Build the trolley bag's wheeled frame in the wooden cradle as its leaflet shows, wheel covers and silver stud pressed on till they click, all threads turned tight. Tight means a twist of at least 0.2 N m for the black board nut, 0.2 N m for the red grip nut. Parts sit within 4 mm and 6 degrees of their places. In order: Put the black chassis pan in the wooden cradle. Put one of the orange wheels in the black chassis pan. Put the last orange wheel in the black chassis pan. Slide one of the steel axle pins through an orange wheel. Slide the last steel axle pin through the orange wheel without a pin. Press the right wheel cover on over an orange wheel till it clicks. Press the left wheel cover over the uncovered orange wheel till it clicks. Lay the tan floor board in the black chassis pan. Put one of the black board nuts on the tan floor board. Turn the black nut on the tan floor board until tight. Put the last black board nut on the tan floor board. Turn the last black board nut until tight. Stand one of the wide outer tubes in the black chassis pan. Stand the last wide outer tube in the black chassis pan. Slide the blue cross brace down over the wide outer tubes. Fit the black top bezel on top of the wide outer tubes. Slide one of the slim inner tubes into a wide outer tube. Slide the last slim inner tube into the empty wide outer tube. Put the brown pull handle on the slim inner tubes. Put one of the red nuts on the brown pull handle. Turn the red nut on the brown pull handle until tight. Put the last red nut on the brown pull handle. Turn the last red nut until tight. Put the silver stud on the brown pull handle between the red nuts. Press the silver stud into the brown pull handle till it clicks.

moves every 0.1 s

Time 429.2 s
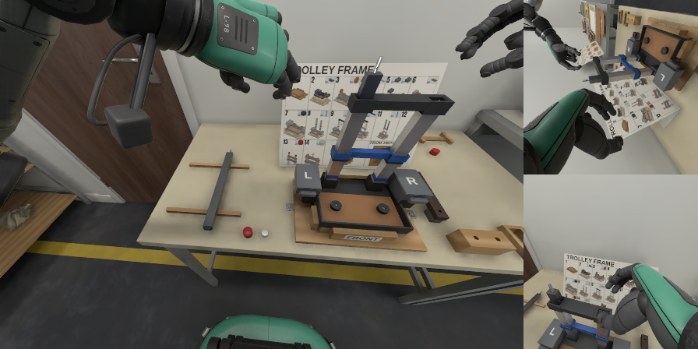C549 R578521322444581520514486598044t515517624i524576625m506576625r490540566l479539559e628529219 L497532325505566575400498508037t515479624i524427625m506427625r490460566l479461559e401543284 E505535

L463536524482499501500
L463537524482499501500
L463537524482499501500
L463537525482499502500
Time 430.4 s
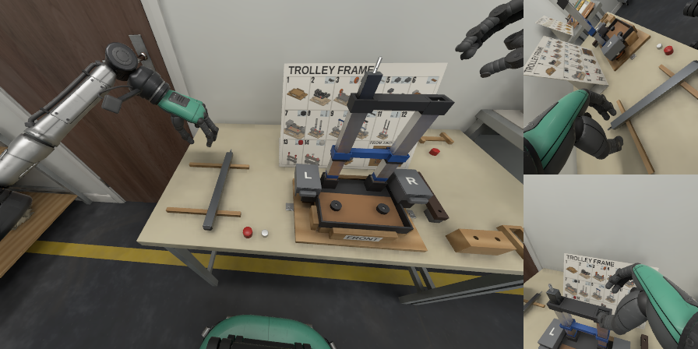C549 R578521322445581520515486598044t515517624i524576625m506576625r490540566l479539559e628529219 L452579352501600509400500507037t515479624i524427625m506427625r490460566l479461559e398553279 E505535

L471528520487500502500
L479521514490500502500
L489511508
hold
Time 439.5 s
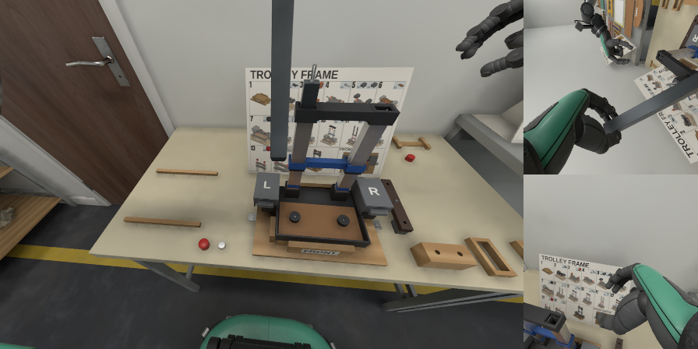C549 R578521322444581520514486598044t515517624i524576625m506576625r490540566l479539559e628529219 L507482324509554584400506507018t516470624i524437626m507437625r490457556l478458551e419515292 E505535

L539457485511500498500m499507498
L542462486512500498500t502483495
L546467486513501499500t502484495i498510497m499506498
L551474487515501500500
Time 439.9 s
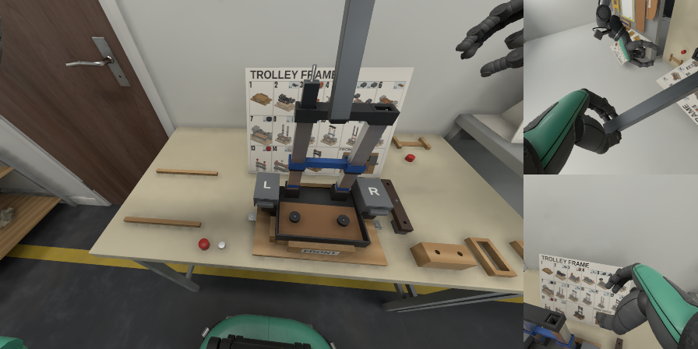C549 R578521322444581520514486598044t515517624i524576625m506576625r490540566l479539559e628529219 L525467319510540591401506508018t516470624i524437626m506437626r490457556l478458551e434503291 E505535

L553480488516501500500t502485495
L551487490516501499500
L545494491514501499500t502487496i499509497m500505498e527489494
L530505494510501500500t502488497m500504499
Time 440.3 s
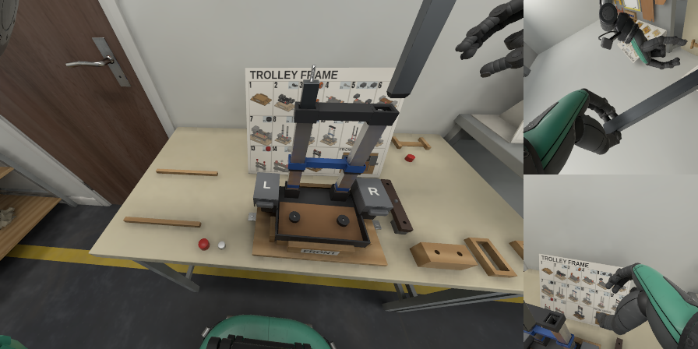C549 R578521322444581520514486598044t515517624i524576625m506576625r490540566l479539559e628529219 L544462315510521597401504509018t516470624i524437626m506437625r490457556l478458551e447496289 E505535

L515514497506500500500t501489497i499508498
L504514500m500503499
Lt501489497i498507498
hold
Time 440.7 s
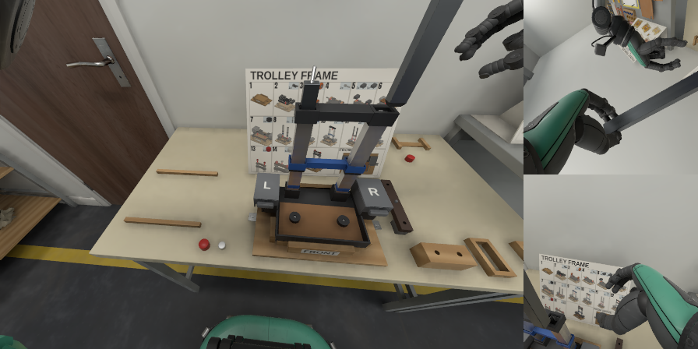C549 R578522322444581520514486598044t515517624i524576625m506576625r490540566l479539559e628529219 L547466315510518598401504509018t516470624i524437626m506437626r490457556l478458551e449497289 E505535

L500499499500501500500t501491498i499507498
Lm500503499
hold
L500500500502500500500i499506498
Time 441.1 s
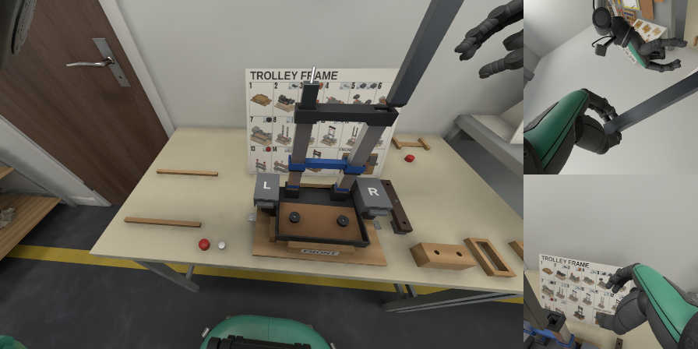C549 R578521322444581520514486598044t515517624i524576625m506576625r490540566l479539559e628529219 L547465315511517598401504510019t516471624i524438626m506437626r490457556l478458551e449497290 E505535

L500501500504499501500m500502499
L500502499506499501500t501491498
L500502499506499501500
L500501500504500500500t501490497m500503499
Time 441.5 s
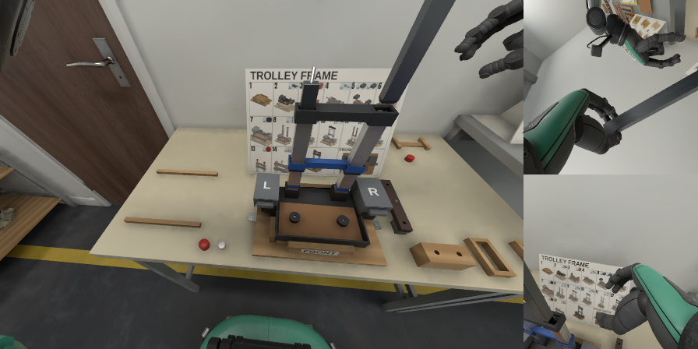C549 R578521322444581520514486598044t515517624i524576625m506576625r490540566l479539559e628529219 L547466315509510599400502509019t516471624i524437626m506436625r490457556l478458551e448498290 E505535

L500500500502500500500t501489497i499507498
hold
Lt501488497m500504499
Lt502488497i498508498
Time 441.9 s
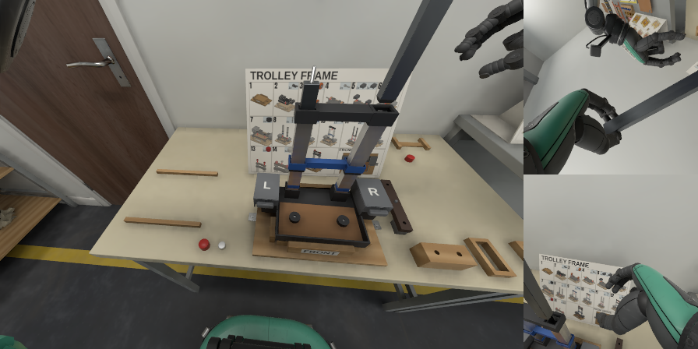C549 R578522322444581520514486598044t515517624i524576625m506576625r490540566l479539559e628529219 L547466315509509599400502509018t516470624i524437626m507436626r490457556l478458551e448498290 E505535

Lm499505498
L503500500
L505501501500499500500
L505501501t501489497i499507498m500503499
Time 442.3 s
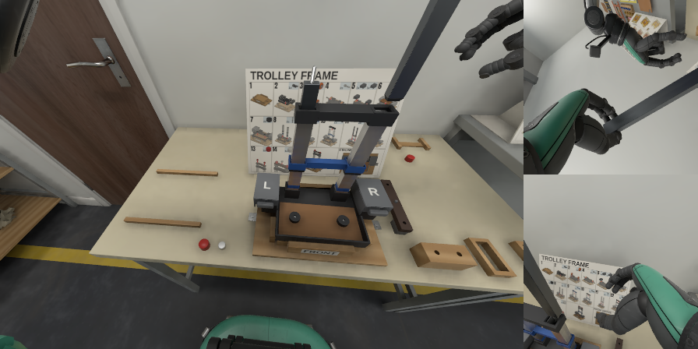C549 R578521322444581520514486598044t515517624i524576625m506576625r490540566l479539559e628529219 L548466315509509599400502508018t516471624i523437626m506437625r490457556l478458551e449498290 E505535

hold
hold
hold
hold
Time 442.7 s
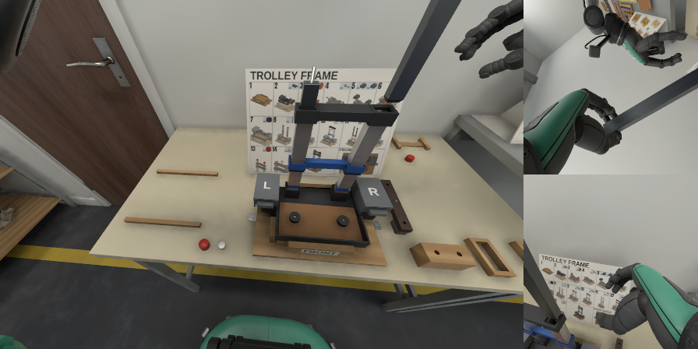C549 R578521322444581520514486598044t515517624i524576625m506576625r490540566l479539559e628529219 L549466315508509599400502508018t516471624i524437626m506437625r490457556l478458551e449498290 E505535

hold
L496499498
L492499497t500490498
hold
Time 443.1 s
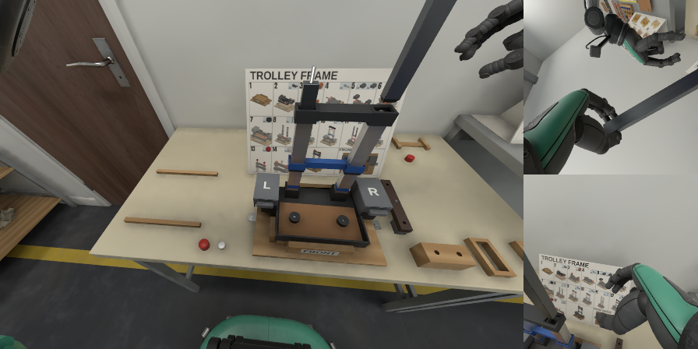C549 R578522322444581520514486598044t515517624i524576625m506576625r490540566l479539559e628529219 L547466315509509599400502508019t515471624i524437626m506437625r490457556l478458551e448498290 E505535

hold
L500500500t501490497m500503499
Lt501492498i500506498m500502499
hold
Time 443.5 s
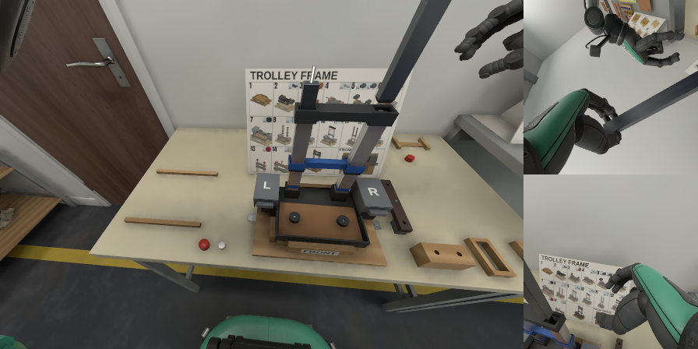C549 R578522322444581520514486598044t515517624i524576625m506576625r490540566l479539559e628529219 L547466315509509599400502508019t515471624i524438626m506436626r490457556l478458551e447498290 E505535

L501500499i499505498r500500501
L503500498t501491497i499506498m500503499
L505500498t501490497
Lt501488497i499507498m500504499r500500499
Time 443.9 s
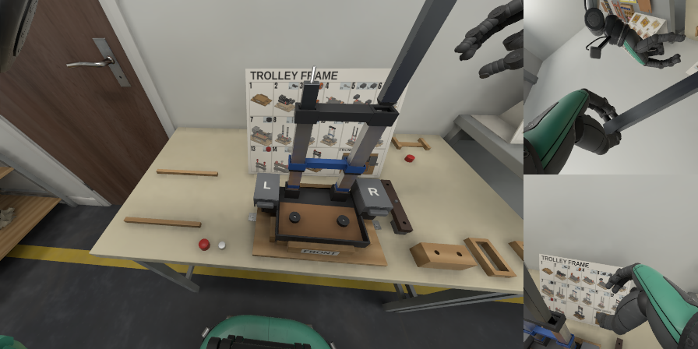C549 R578522322444581520514486598044t515517624i524576625m506576625r490540566l479539559e628529219 L548467314508509599400502508019t515471624i524437626m506436626r490457557l478458551e449498290 E505535

Lt502486496i498509498m500506498
Lt502485496
Li498509497
Lt501487496m499505498
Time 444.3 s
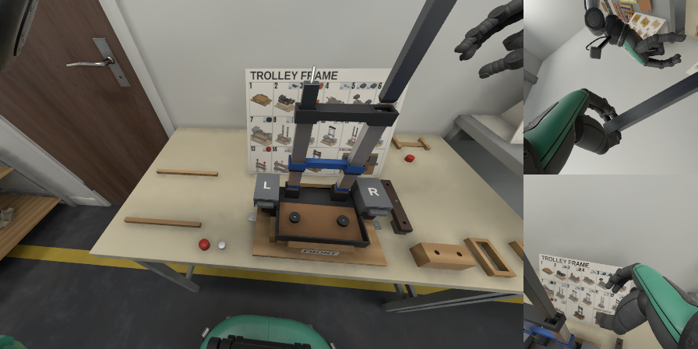C549 R578521322444581520514486598044t515517624i524576625m506576625r490540566l479539559e628529219 L548466314508509599400502508018t515470624i524438626m507437626r490457556l478458551e449498290 E505535

Li499508497
L500501499t501488497m500504499
L499504499t502487497
L499507500t502486496m500505498
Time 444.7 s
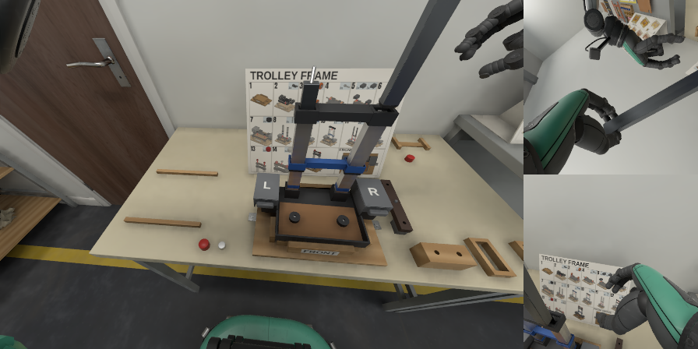C549 R578522322444581520514486598044t515517624i524576625m506576625r490540566l479539559e628529219 L548468314508509599400502508018t515470624i524438626m507436626r490457556l478458551e449498290 E505535

L500509500
L500510500t501487497
L500510500
L500508499
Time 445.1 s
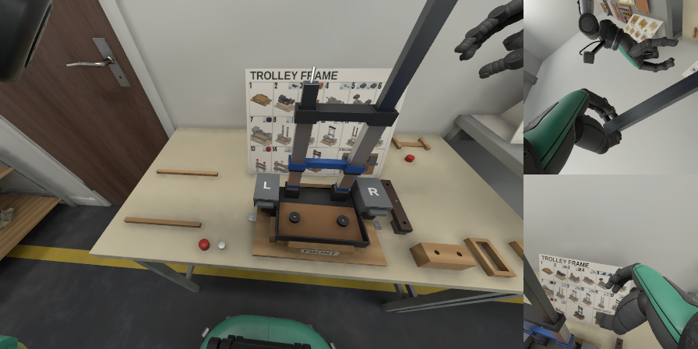C549 R578522322444581520514486598044t515517624i524576625m506576625r490540566l479539559e628529219 L548472314508509599400502508018t515471625i524438626m506437625r490457556l478458551e448500291 E505535

L500504499
Lt501489497i499507498m500504499
Lm500503499
Lt501490497
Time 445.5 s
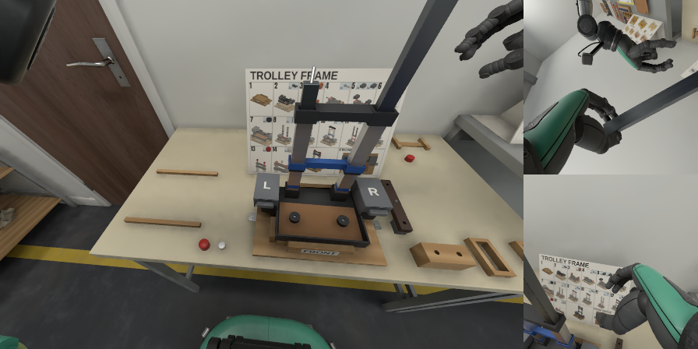C549 R578521322444581520514486598044t515517624i524576625m506576625r490540566l479539559e628529219 L548472314508509599400502508018t516471625i524437626m507437626r490457556l478458551e448500291 E505535

L500501500i499506499
L499508501499499500500t501491498
L498518501t501490497i499507498
L498526501499499499500
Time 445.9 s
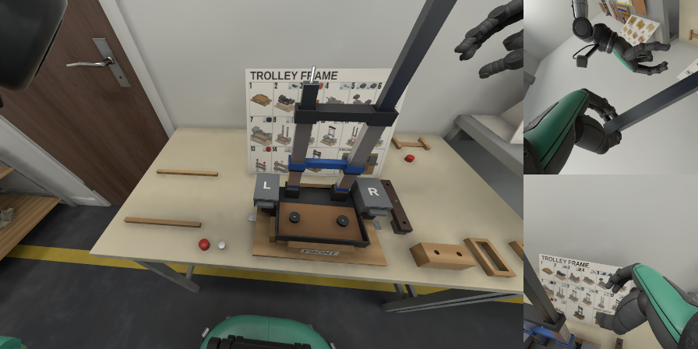C549 R578522322444581520514486598044t515517624i524576625m506576625r490540566l479539559e628529219 L548477315508510599400502507019t516471624i524437626m507436625r490457556l478458551e447502292 E505535

L499531501500499499500e494511505
L499538501
L499544500t501488497
L500547500m499504499
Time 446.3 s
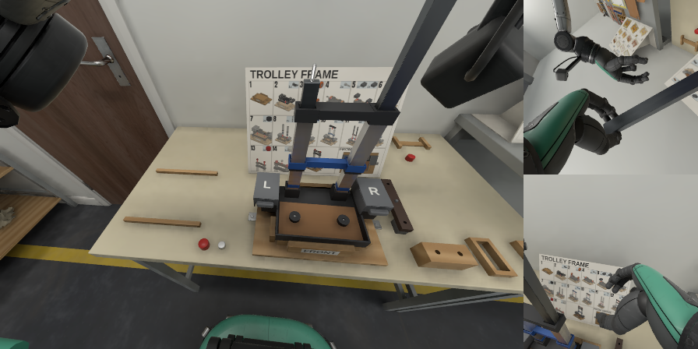C549 R578521322444581520514486598044t515517624i524576625m506576625r490540566l479539559e628529219 L547492315507509599400503507019t516471624i524437626m507437625r490457556l478458551e444508295 E505535

L500548500i498508498
L500548499m500504498
L500548499e497520505
L500547500e498519504
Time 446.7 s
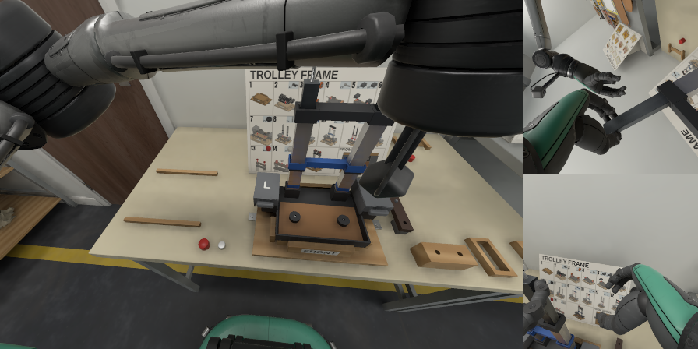C549 R578521322444581520514486598044t515517624i524576625m506576625r490540566l479539559e628529219 L548512315507509599400503506018t515471624i524438626m507437625r490457556l478458551e443517298 E505535

L500545500
L500540499
L500531499
L500523500
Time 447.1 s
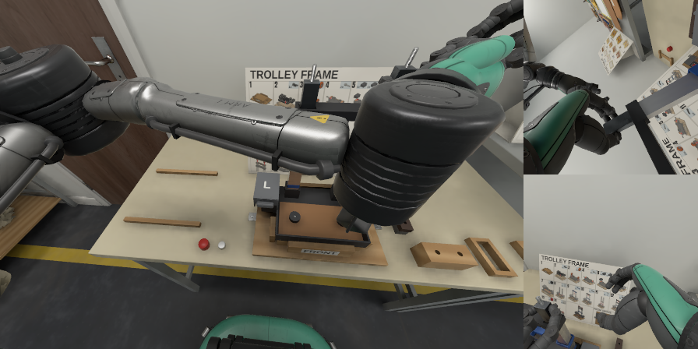C549 R578521322444581520514486598044t515517624i524576625m506576625r490540566l479539559e628529219 L548527315506509599400503506018t515471624i524438626m507437625r490457556l478458551e442525299 E505535

L500516500
L500508499
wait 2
L500500500
hold
Lt501494499i500504499m500502500
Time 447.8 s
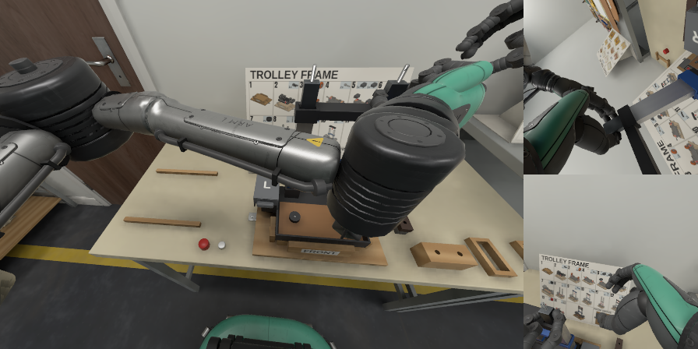C549 R578521322444581520514486598044t515517624i524576625m506576625r490540566l479539559e628529219 L548530315506509599400502506019t516471624i524437626m507437625r490457556l478458551e443527299 E505535

Lt500499500i500501500m500501500
Lt500501500i500499500m500499500
Lt500501500i499498500m500498500
Lt500502500i500498500m500497500
Lt500502500i500497500m500497500
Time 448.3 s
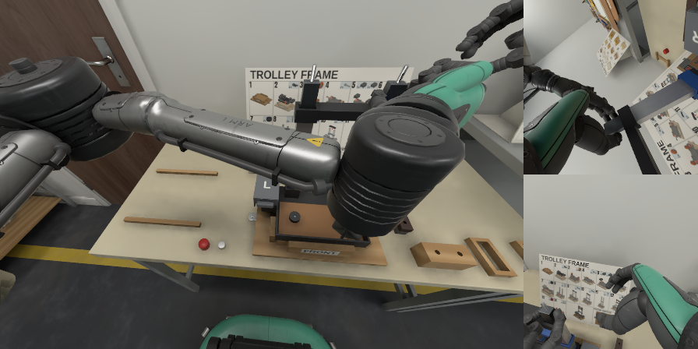C549 R578521322444581520514486598044t515517624i524576625m506576625r490540566l479539559e628529219 L548530315506509599400502506023t516473625i523435626m507434626r490457556l478458551e443527299 E505535

Lt500508500i500490500m500492500r500501502l501502502
Lt500506500i500491499r500502506l500501502
Li500495499r500501505l501502506
hold
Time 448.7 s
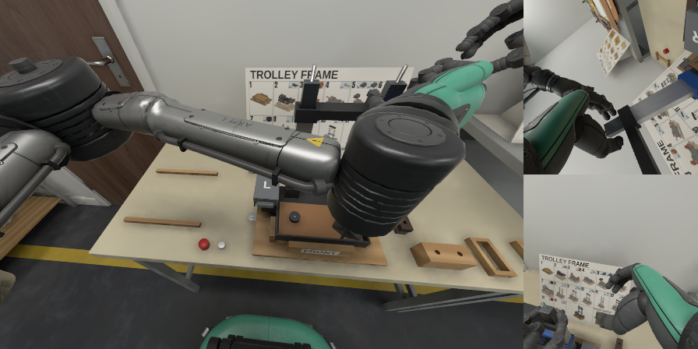C549 R578521322444581520514486598044t515517624i524576625m506576625r490540566l479539559e628529219 L548530315506509599400502506038t515479625i524426626m507427626r490459561l478460554e443527299 E505535

Lr500500502l500500502
Lr500500502l500500502
L499498497r500500502
L498496492r500500502
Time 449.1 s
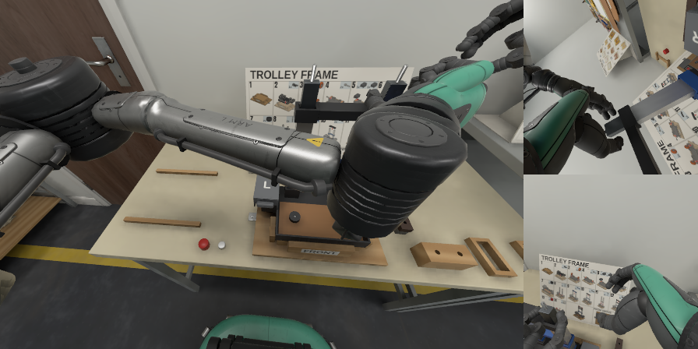C549 R578521322444581520514486598044t515517624i524576625m506576625r490540566l479539559e628529219 L548530314506509599400502506038t515480625i524427625m507426626r490459564l478461558e443527299 E505535

L498494488l500500501
L499493486r500501501e505492499
L499491486r500501501
L499487486r500501501l501500501
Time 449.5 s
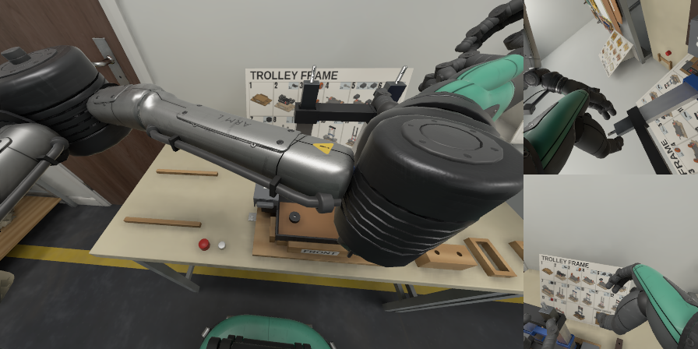C549 R578521322444581520514486598044t515517624i524576625m506576625r490540566l479539559e628529219 L547527309507509599400502506038t515480625i524427625m507426626r490460565l478461559e444525299 E505535

L499489489
L499493495
hold
hold
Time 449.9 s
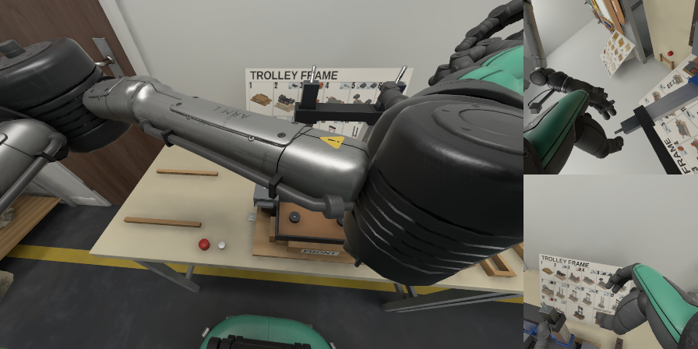C549 R578521322444581520514486598044t515517624i524576625m506576625r490540566l479539559e628529219 L547525307506510599400502506038t515480625i524427625m507426626r490460566l479461560e445523299 E505535

hold
hold
Le499484497
L500500500e496469494
Le496463491
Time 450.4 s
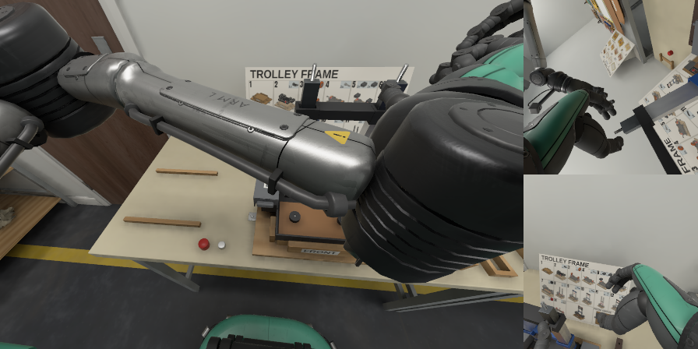C549 R578521322444581520514486598044t515517624i524576625m506576625r490540566l479539559e628529219 L547524307506509599400503506038t515480625i524427625m507426626r490460566l479461560e444517298 E505535

L500500500e498463489
Le498464487
Rt500501500i500499500m500499500 L499500500499500501500e499465485
R504506498500496499500t500503500i500498500 L495495501496500501500e492473487
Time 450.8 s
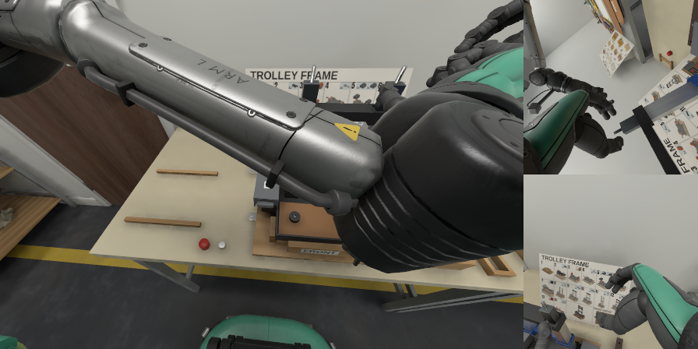C549 R578521322444581519514486598043t515518624i524576625m506576625r490540566l479539559e628529219 L547525307507510599400502506038t515480625i524427625m507426626r490460566l479461560e444503293 E505535

R509511496501491498500t500501500i500499500 L490484501491500501500e483482490
R514520493501486497500 L482478500486501501500e471492493
R517525490501482496500 L475476500482501501500e464497493
R519527490501480496500 L467478502481500501500e458505495
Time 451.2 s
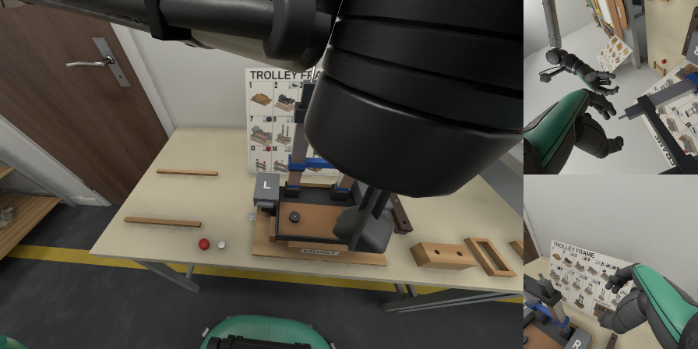C549 R584530319445583509493484599042t515518624i524575625m506575625r490540566l479539559e628531216 L539517307507529595400502507038t515480625i524427625m507426626r490460566l479461560e433498289 E505535

R518528491501480495500 L459484505480499500500
R515529493500480495500 L452493507480498500500
R512529494500480495500 L447499508481497500500
R508529496501480495500 L445503509482497500500
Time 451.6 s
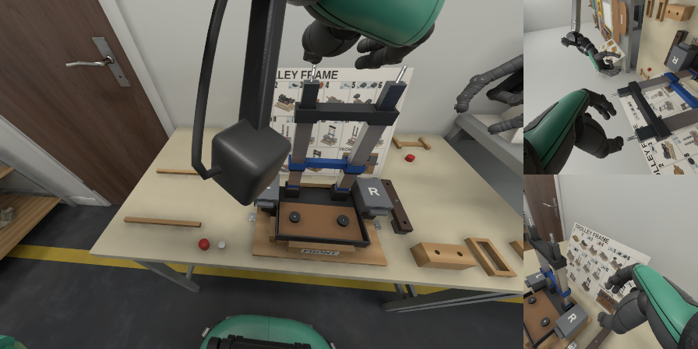C549 R590542315450586495465485593042t515518624i524575625m506575625r490540566l479539559e628532216 L519515309506553585400504504038t515480625i524427625m507426626r490460566l479461560e414504286 E505535

R505529499501480495500 L444505510482496500500
R501529501501480495500 L444506510482496500500e455520475
R498530503501480496500 L444506510482496501500
R497529503501480496500 L444506510482496501500
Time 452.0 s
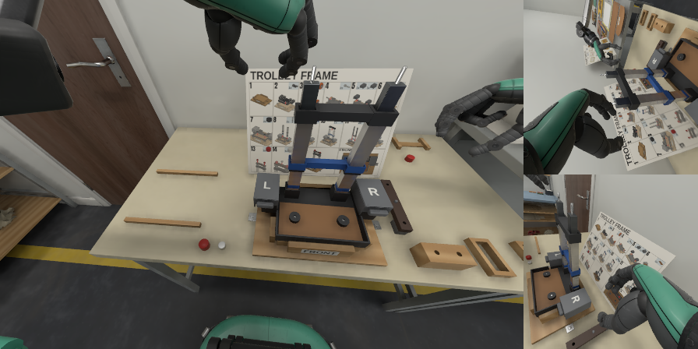C549 R591554315458589484440486579042t515518624i524575625m506575625r490540566l479539559e628532222 L497518312503571570400505499038t515480625i524427625m507426626r490460566l479461560e396513276 E505535

R497531503501480495500 L443507510482496500500
R496530504501480495500 L443508509482497500500
R496530504501480495500 L443509507482497501500
R496529503501480495500 L444510505482498501500
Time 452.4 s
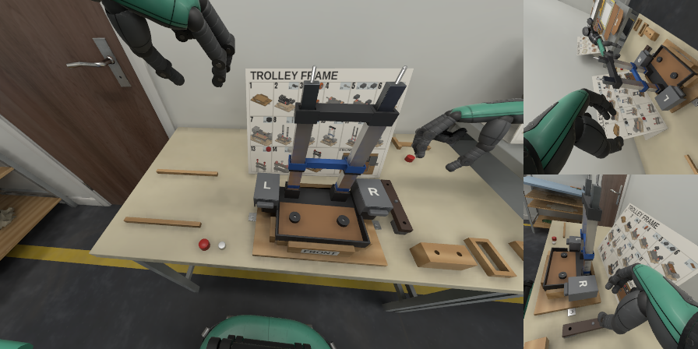C549 R590567316470592475420490559042t515518624i524575625m506575625r490540566l479539559e627532232 L475522314501586551400505494038t515480625i524427625m507426626r490460566l479461560e384521265 E505535

R497530503501480495500 L444511503482498501500
R496530503501481495500 L443512501483499501500
R496530503501481495500e492501525 L443513499483499501500
R496529502501480495500 L443513499483499501500e489507477
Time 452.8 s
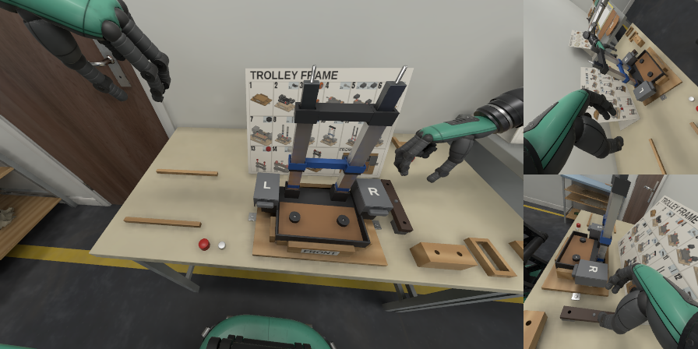C549 R588579317484594470406495535042t515518624i524575625m506575625r490540566l479539559e624533242 L452527313501595530400504492038t515480625i524427625m507426626r490460566l479461560e377526254 E505535

R496528503501480495500 L444514499483499501500e492506481
R497525502501483496500 L445513498483499501500e494504484
R498521502501487497500 L446515498483500501500e496506490
R499511501501493498500 L453511499486500501500e498503494
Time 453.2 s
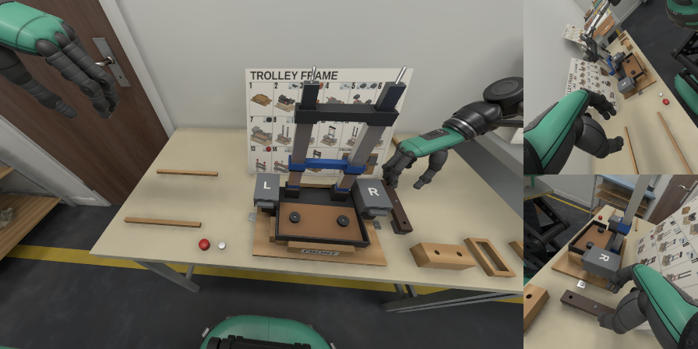C549 R588588318495595469401499513042t515518624i524575625m506575625r490540566l479539559e620535250 L431532311502600509400503491038t515480625i524427625m507426626r490460566l479461560e375528246 E505535

R499505500500497499500 L464510499489500501500e499502497
L478506499493500502500
L490504499
L498501500499500501500
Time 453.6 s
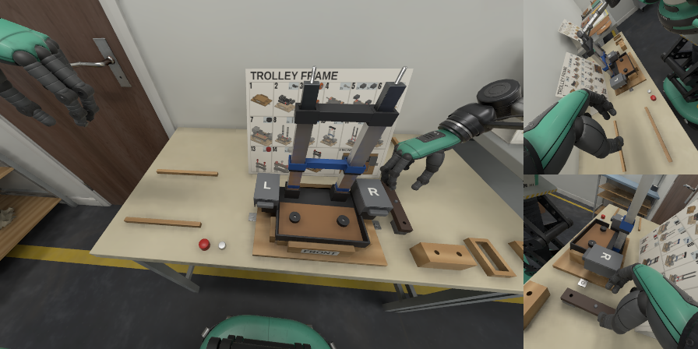C549 R588589318496595469401500512042t515518624i524575625m506575625r490540566l479539559e620535252 L423534311501600501400501491038t515480625i524427625m507426626r490460566l479461560e374529246 E505535

hold
hold
R500512496
R500524492
R500529491500501500500
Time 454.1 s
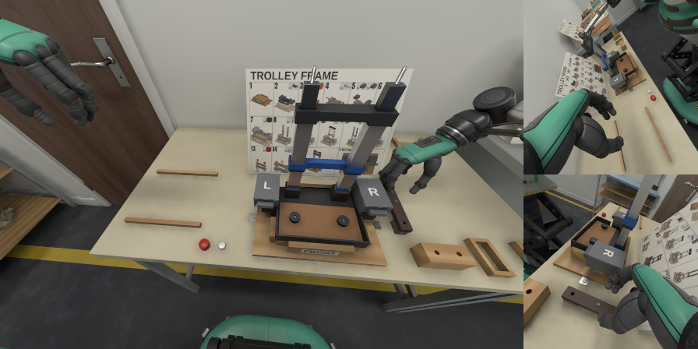C549 R588594317496595468401500512042t515518624i524575625m506575625r490540566l479539559e620536251 L423534311501600501400501491038t515480625i524427625m507426626r490460566l479461560e374529246 E505535

R500523493501501500500
R500519493
R499516494
R500510497
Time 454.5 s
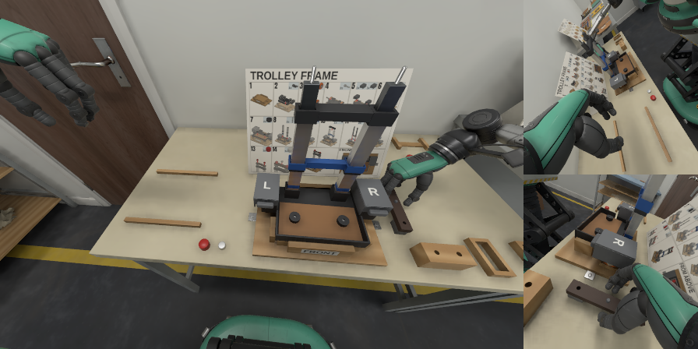C549 R587602314496595469401500513042t515518624i524575625m506575625r490540566l479539559e621539248 L423534311501600501400501491038t515480625i524427625m507426626r490460566l479461560e374529246 E505535

hold
hold
Rt500502500i500497500m500498500
Rt500508500i500491500m500492500
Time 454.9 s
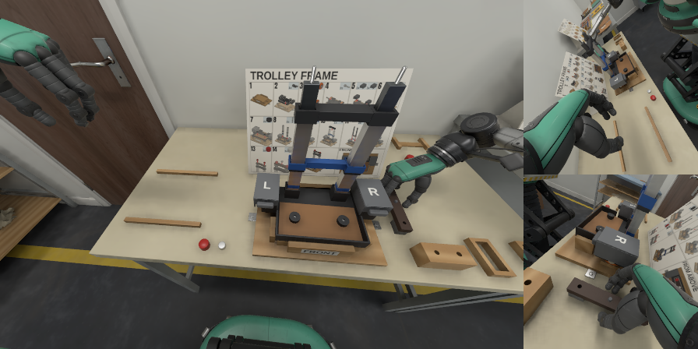C549 R588604314496595469401500513039t515519624i524573626m506574625r490540566l479539559e621539248 L423534311501600501400501491038t515480625i524427625m507426626r490460566l479461560e374529246 E505535

Rt500511500i500488500m500489500
Rt500510500i500494500m500490500
Rt500503500i500496500m500495500
Rt500505499i499495499m500498499
Rt502519493i498488496m500492496r500500498l500501498
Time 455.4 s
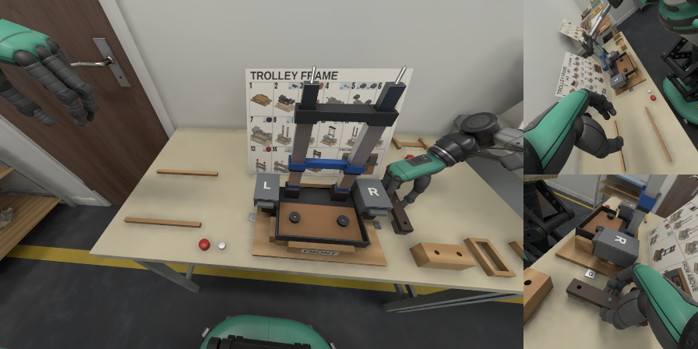C549 R588603314496595469401500513023t515527625i523564626m506565625r490540566l479539559e621539248 L423534311501600501400501491038t515480625i524427625m507426626r490460566l479461560e374529246 E505535

Rt503530488i498484494m499487494r500500497l501500497
Rt503526490i498487495m499489495l501500497
Rt503525491i498486495m499488495r500500497l501500498
Rt503524492r500500497l500500498
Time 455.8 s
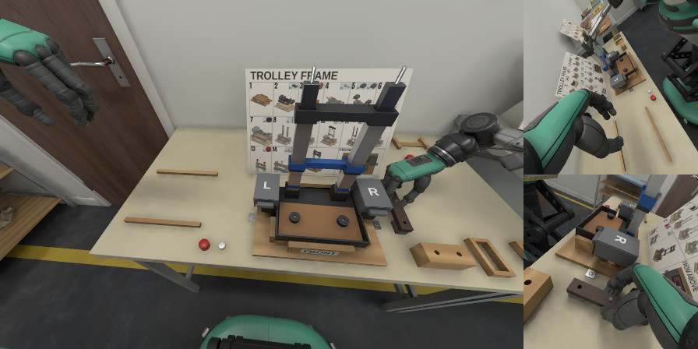C549 R588604314496595469401500513020t515529624i523564625m506564625r490540562l479539556e621539248 L423534311501600501400501491038t515480625i524427625m507426626r490460566l479461560e374529246 E505535

R499494500t503522493i499486496m500489496l500500498
R499489500t502521493i499487496m500490496r500500497l500500498
R500484500t502519494i499488497m500491497l500501498
R500483499t502518495i498490497m499492497r500501497l500501498
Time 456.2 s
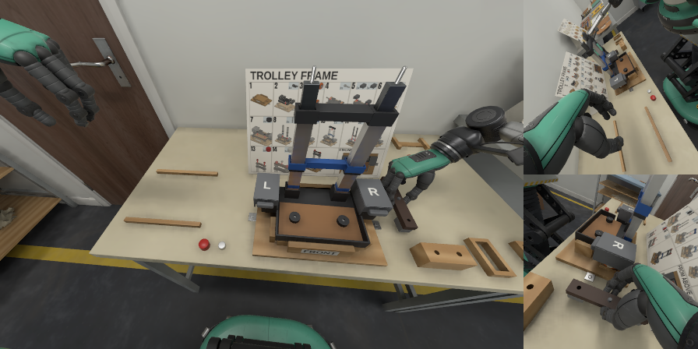C549 R587599314496595469401500513021t515528624i524564626m507565625r491540559l479540553e621538248 L423534311501600501400501491038t515480625i524427625m507426626r490460566l479461560e374529246 E505535

R500482499t502516495l500501498
R500482499t502515496i499491497m499493497r499501498
R500488500t502514496r499501499l500501499
R500494500t502515496
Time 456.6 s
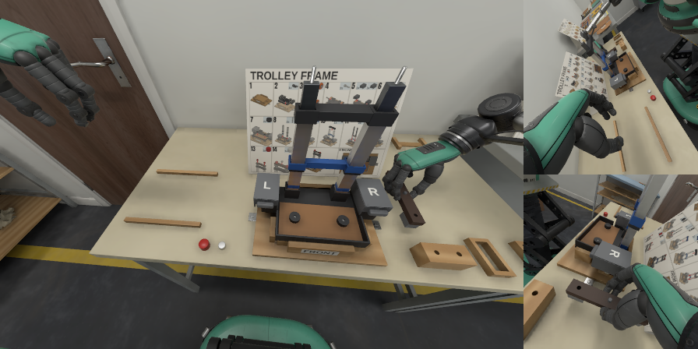C549 R587594314496595469401500513021t515528624i524563625m506564625r490542557l478541551e622537247 L423534311501600501400501491038t515480625i524427625m507426626r490460566l479461560e374529246 E505535

R500499500t502516496r500501499
Rt502517495r500501499
hold
R499492499500503499500
R498478497500507499500
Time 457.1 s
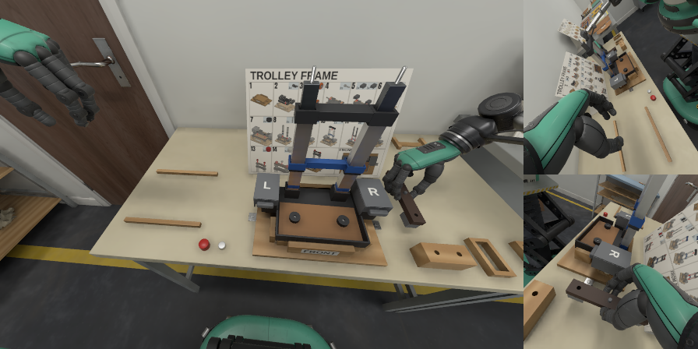C549 R587593314496595469401500514021t515528624i524563625m506564625r490542556l478541551e622537246 L423534311501600501400501491038t515480625i524427625m507426626r490460566l479461560e374529246 E505535

R497461495501513499500t502519494i498490497m500493497
R496450493501517499500
R496444492500519499500
R496443492500519500500m500492497
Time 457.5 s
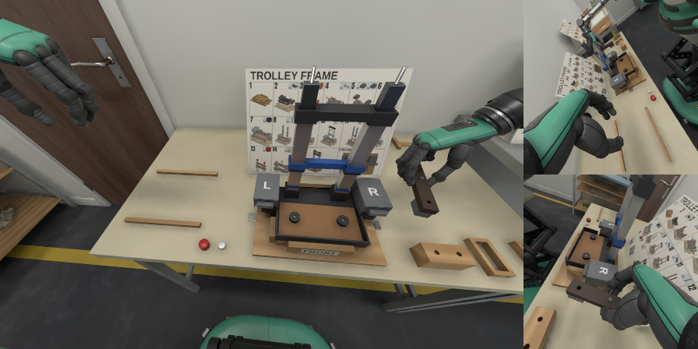C549 R586575312491595471406502535021t515528624i524563625m506564625r490542556l478541551e625533237 L423534311501600501400501491038t515480625i524427625m507426626r490460566l479461560e374529246 E505535

R496443492500519500500
R495444492500520499500
R494444492500520499500e502489485 Le500501500
R493445493501520499500
